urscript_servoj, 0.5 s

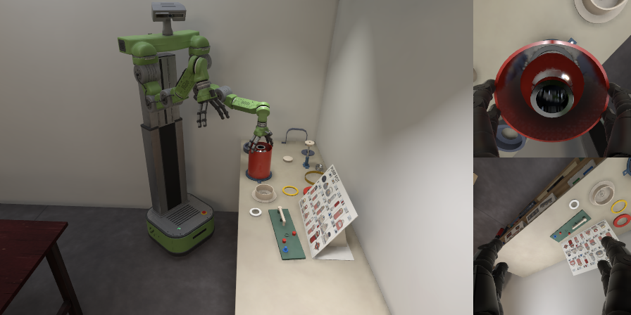R joints 3 22 79 37 118 151 24, 637 -226 539, 41 -2 -91, 0 100 -2, 126, tips 18 -74 147, 18 74 147, -18 74 147, -18 -74 147. L joints 5 5 71 15 144 111 -144, 575 238 199, 0 0 -100, -23 -97 0, 126, tips 18 77 144, 18 -79 144, -18 -78 144, -18 77 144. Torso joints 827. Base. Camera 1579 -1144 1086, -57 66 -49, 75 67 2
servoj([0.0530, 0.3857, 1.3848, 0.6423, 2.0516, 2.6351, 0.4263]) # right
rq_move(0) # right
set_thumb([0.018, -0.074, 0.147]) # right
set_index([0.018, 0.074, 0.147]) # right
set_middle([-0.018, 0.074, 0.147]) # right
set_ring([-0.018, -0.074, 0.147]) # right
servoj([0.0824, 0.0959, 1.2315, 0.2690, 2.5094, 1.9427, -2.5161]) # left
rq_move(0) # left
set_thumb([0.018, 0.077, 0.144]) # left
set_index([0.018, -0.079, 0.144]) # left
set_middle([-0.018, -0.078, 0.144]) # left
set_ring([-0.018, 0.077, 0.144]) # left
set_torso([0.827])
set_base([0.000, 0.000, 0.0000])

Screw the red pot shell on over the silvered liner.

servoj([0.0536, 0.3903, 1.3919, 0.6304, 2.0538, 2.6333, 0.4276]) # right
servoj([0.0824, 0.1029, 1.2487, 0.2370, 2.5151, 1.9332, -3.0142]) # left
rq_move(1) # left
set_thumb([0.018, 0.078, 0.144]) # left
set_index([0.018, -0.079, 0.143]) # left
set_middle([-0.018, -0.079, 0.144]) # left
set_ring([-0.018, 0.078, 0.144]) # left
set_torso([0.825])
set_base([0.000, 0.000, -0.0002])
